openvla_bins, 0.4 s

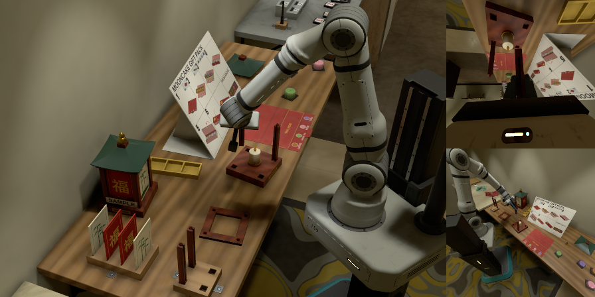R 58 -72 1725, 10 12 99, -99 -8 11, 15. Base. Camera 1242, 1 -78 -62

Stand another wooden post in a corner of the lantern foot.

145 109 200 129 170 160 1 128 128 128
